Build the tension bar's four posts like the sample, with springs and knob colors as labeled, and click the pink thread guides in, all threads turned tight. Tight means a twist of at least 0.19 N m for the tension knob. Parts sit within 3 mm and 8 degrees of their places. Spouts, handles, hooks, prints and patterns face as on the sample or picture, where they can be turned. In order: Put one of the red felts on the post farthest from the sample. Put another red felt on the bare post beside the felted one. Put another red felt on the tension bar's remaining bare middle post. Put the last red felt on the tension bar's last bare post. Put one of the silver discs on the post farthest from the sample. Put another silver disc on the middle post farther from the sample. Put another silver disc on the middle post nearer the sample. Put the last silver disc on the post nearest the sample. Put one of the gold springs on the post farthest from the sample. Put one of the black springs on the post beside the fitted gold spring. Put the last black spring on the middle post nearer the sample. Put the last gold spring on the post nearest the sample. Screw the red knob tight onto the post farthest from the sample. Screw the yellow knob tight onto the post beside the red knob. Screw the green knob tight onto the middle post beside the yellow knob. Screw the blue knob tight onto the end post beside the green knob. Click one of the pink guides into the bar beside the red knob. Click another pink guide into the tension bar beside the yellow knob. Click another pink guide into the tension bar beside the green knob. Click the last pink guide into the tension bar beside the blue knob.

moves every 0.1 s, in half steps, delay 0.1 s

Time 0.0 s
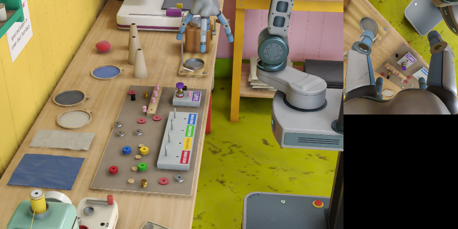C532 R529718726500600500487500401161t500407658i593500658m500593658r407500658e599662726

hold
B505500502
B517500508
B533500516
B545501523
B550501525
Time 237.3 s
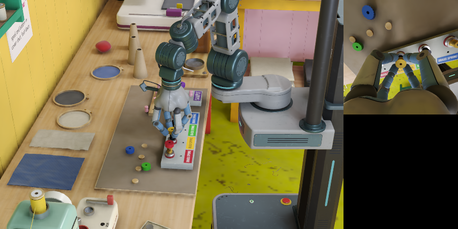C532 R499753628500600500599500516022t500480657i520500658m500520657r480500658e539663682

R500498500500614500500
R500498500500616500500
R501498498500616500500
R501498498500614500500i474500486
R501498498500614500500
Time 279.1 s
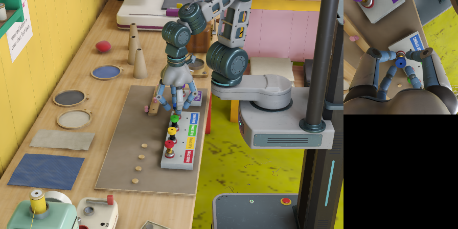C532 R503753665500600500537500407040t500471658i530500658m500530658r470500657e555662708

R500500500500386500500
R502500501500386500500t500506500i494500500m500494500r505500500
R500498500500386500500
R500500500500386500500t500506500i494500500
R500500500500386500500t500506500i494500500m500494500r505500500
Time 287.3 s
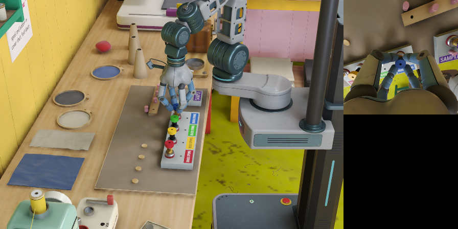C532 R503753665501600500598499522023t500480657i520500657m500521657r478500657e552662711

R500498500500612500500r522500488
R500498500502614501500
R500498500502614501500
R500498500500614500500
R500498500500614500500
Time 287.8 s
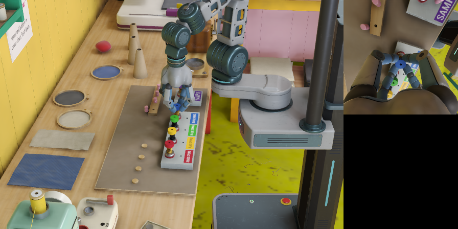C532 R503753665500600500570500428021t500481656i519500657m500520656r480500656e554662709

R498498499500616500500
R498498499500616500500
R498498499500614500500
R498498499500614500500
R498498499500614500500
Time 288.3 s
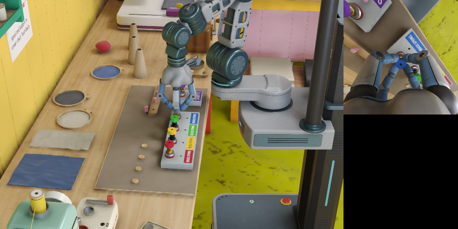C532 R503753665500600500473500404021t500481656i519500657m500520656r480500656e557663705

R498498499500614500500
R498498499500614500500
R498498499500614500500
R497498501500614500500
R497498501500616500500
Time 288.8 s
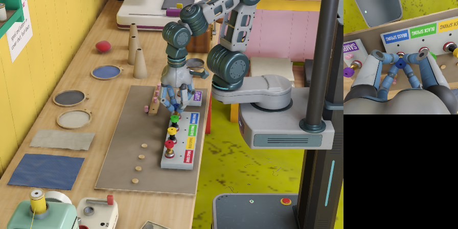C532 R503753665500600500403500475021t500481656i519500657m500520656r480500656e562664699

R497498501500616500500
R499498502500614500500
R499498502500614500500
R499498502502614501500
R499498502502614501500
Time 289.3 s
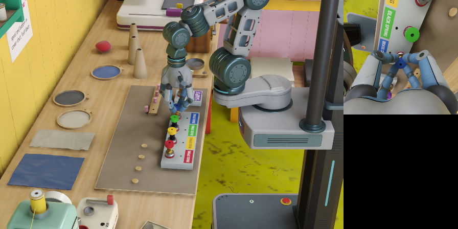C532 R503753665500600500430500571021t500481656i519500657m500520656r480500656e566664691

R499500502500614500500
R499500502500616500500
R499498502500616500500
R500498500500614500500
R500500500500614500500t500509496i484500492m500487494r514500493
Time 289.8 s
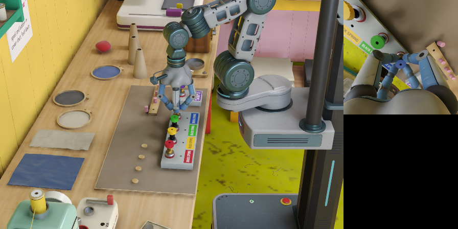C532 R503753665500600500527500596021t500481656i519500657m500520656r480500656e568664681

R500500500500608500500t500511495i482500490m500484492r516500491
R500500500502570501500t500512494i480500488m500481490r519500490
Rt500514493i477500487m500479489r521500488
R502500501500506500500
hold
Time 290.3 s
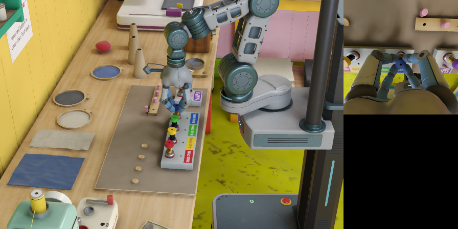C532 R503753665500600500577500564021t500481656i519500657m500521657r480500656e569664677

hold
Rt500507497i488500494m500489495r511500495
R500498500500504500500t500501500i499500500m500501500r499500500
Rt500498500i502500500m500502500r498500500
R499494502500498500500t500496500i504500500m500504500r496500500
R501476503500474500500t500494500i507500500m500505500r494500500
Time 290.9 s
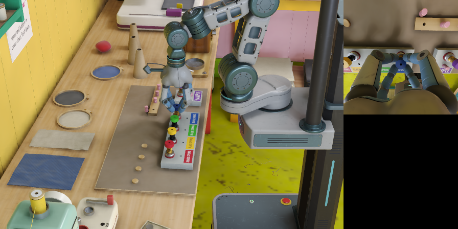C532 R503753665500600500578500563026t500479657i522500657m500523657r477500657e570664677

R496458507500450500500t500498501i501500500m500497501r502500501
R479460533500426500500t500506498i490500496m500491497r508500497
R460472561500408500500t500513495i480500492m500482492r518500493e469498545
R449484578500400500500t500501500i499500500m500498500r501500500
R447490582500398500500t500503499i496500498m500494498r506500498
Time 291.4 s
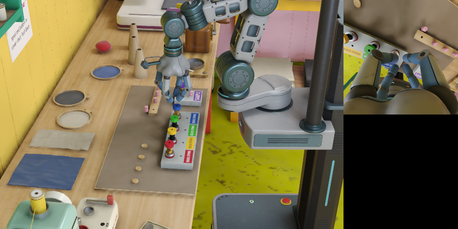C532 R497745673500600500528500596011t500484654i513500653m500514653r485500653e566664686

R448496580500398500500t500496503i508500504m500507504r494500504
R451498577500400500500t500502499i497500499m500498499r502500499
R459500565500414500500t500496502i506500503m500505503r494500503
R469500547500434500500t500503499i496500499m500495499r504500499
R484500524500462500500t500507497i490500495m500488495r511500495
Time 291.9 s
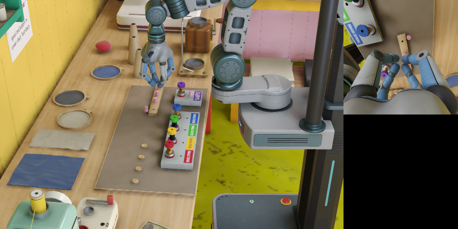C532 R485744693500600500446500584017t500481656i517500655m500517656r482500656e554662696

R495500509t500498501i503500501m500503501r497500501
R500500500t500496502i506500503m500508503r494500503
Rr492500504
Rt500498501
hold
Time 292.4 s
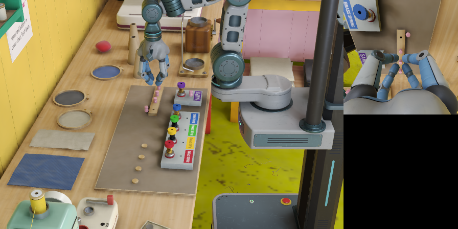C532 R483744695500600500437500578021t500480657i519500657m500520657r480500657e553662697

R500504500
R500528500
R501554498
R503570499
R503572499
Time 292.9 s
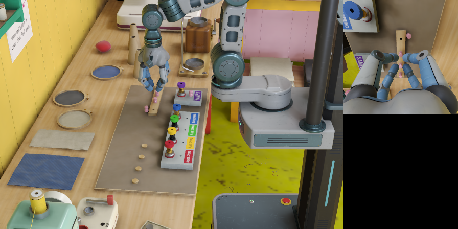C532 R484754694501600500438501578022t500480657i520500657m500520657r480500658e550662697

R502558501
R500538500t500504500i496500500m500495500r505500500
R500518500501498503500
Rt500504500i496500500m500495500r505500500
R500498500500498500500t500504500i496500500m500495500r505500500
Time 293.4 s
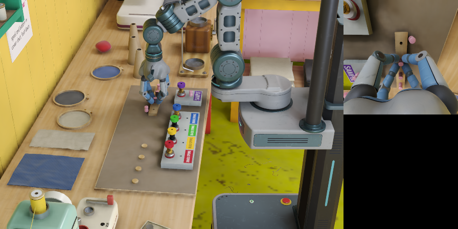C532 R484763694500600500437500578014t500483657i516500657m500516657r484500658e546662696

Rt500504500i496500500m500495500r505500500
Rt500505500i500500501m500499500r501500500
Rt500509495i485500492m500484491r516500491
Rt500519487i470500479m500469478r531500478
Rt500526480i460500467m500459466r541500466
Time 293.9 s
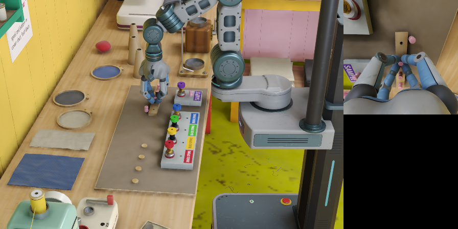C532 R484763694500600500437500577008t500487657i514500657m500513657r487500657e546662696

Rt500525482i462500469m500461468r539500468
R500502500
Rt500524484
hold
hold
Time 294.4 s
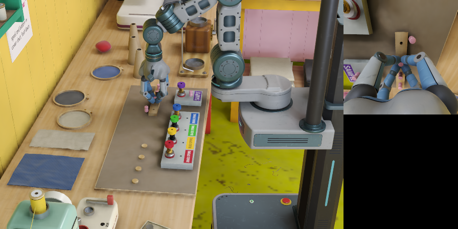C532 R484763695500600500437500577006t500488656i513500656m500513657r488500657e546662696

R501478498
R503454490500498500500
R510444459500486500500
R519448424500470500500
R524458401500456500500
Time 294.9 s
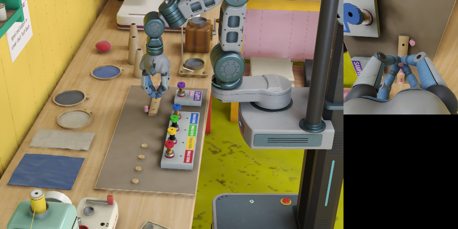C532 R486753686500600500429500570006t500488656i513500656m500513657r488500657e553662695

R526466395500448500500
R527474393501442498500
R527478391499440497500
R527482391498442499500
R527484391498442499500
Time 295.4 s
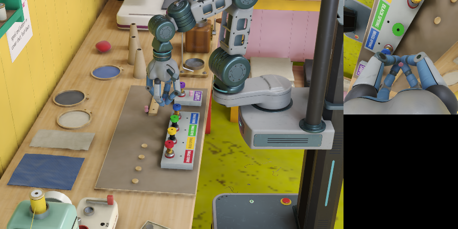C532 R493746658500600500403500526006t500488656i513500656m500513657r488500657e555662690

R530488390500442500500
R528492389500442500500
R528494389498442499500
R527496391498442499500
R527504391498442499500
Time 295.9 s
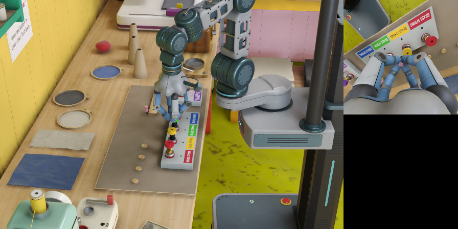C532 R500743629500600500404500473006t500488656i513500656m500513657r488500657e550662679

R526512395498444499500
R522522417500452500500
R515530444500462500500
R506522473497478501500
Rt500523485i462501469m500461467r538501468
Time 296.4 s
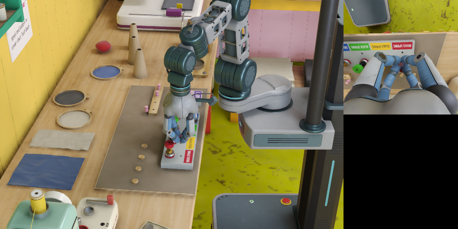C532 R505749609500600501421500438006t500488656i513500656m500513657r488500657e545663666

hold
hold
R500500500
R500514500
R498542499
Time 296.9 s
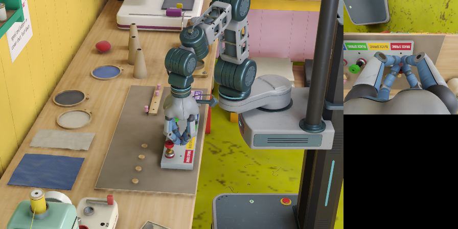C532 R505750609500600500422500438006t500488656i513500656m500513657r488500657e545663666

R498554499
R499548502
R499528502
R500512500
R500502500
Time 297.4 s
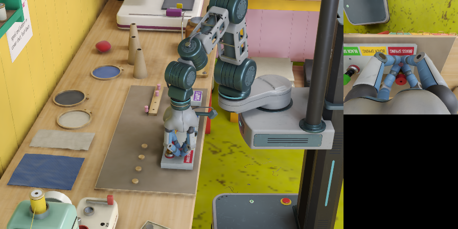C532 R505760609500600500422500438006t500488656i513500656m500513657r488500657e543664663

hold
Ri462501468r538501468
R500500500i462501468r538501468
R500504500i462501468r538501468
R500508500i462501469r538501469
R500510500i462501469r538501469
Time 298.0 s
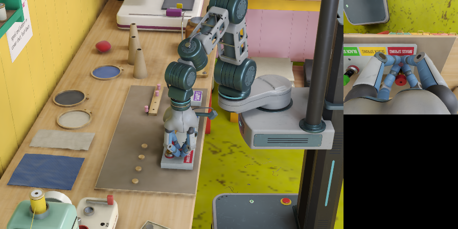C532 R505760609500600500422499438006t500488656i513500656m500513657r488500657e543664663

R500512500i462501469r538501469
R500512500i462501469r538501469
R500516500i462501469r538501469
Ri462501469m500461468r538501469
R500514500i462501469r538501469
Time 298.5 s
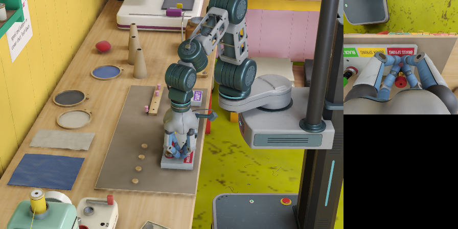C532 R505761609499600499421499438006t500487656i513500656m500512656r488500657e542664663

Rt500524483i463500470m500462469
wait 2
R500506500
R500498500
R500496500
hold
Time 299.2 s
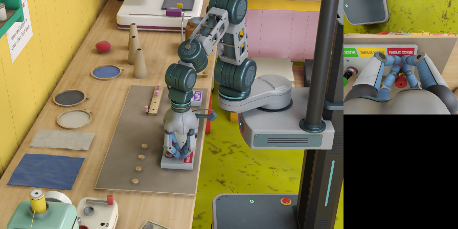C532 R505761609500600500422500438006t500487655i513500656m500512656r488500657e542664663

hold
R500500500
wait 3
R500498500500502500500t500515491i475500484m500475483r525500483
Rt500503499i496500498m500495498r505500498
R500496500t500498500i502500500m500502500r498500500
R500492500501498498500t500497500i503500500m500503500r497500500
R500470500
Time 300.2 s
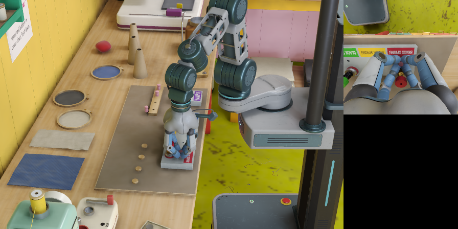C532 R505761609500600500421500439011t500485656i515500657m500515657r485500658e542664663

R499442504
R497416510i501500500m500502500r498500500
R492406519t500498501i503500500m500503500r496500500
R481420547t500497501m500503500
R468442576t500497501m500503500
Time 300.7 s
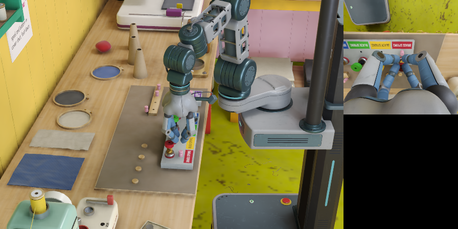C532 R504742612500600500422500438016t500483656i518500657m500518657r482500657e546662671

R460466596t500498501i502500501
R458484602
R460498603t500499501
R458504602r499500500
R458510602
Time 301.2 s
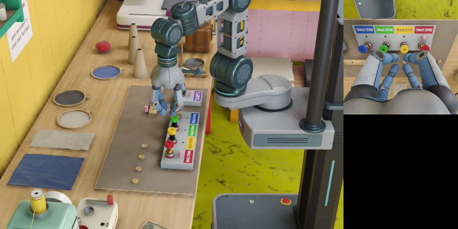C532 R494736638500600500422500438021t500480658i520500658m500520657r480500657e548662685

R458514602
R460516603
R458518602
R459522600
R460524596
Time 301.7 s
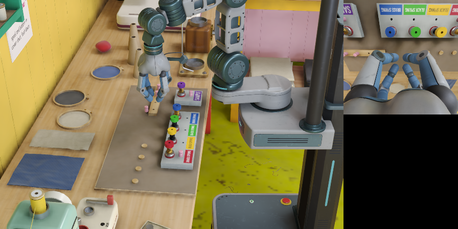C532 R482740665501600500422500438022t500480658i520500658m500520657r480500657e546662695

R468520582
R477516562
R486508531
R495504511
hold
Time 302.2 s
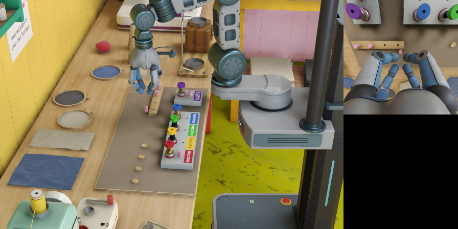C532 R476744681501600500422500438022t500480658i520500658m500520657r480500657e543662699

hold
hold
R501526498
R501554498
R500572500
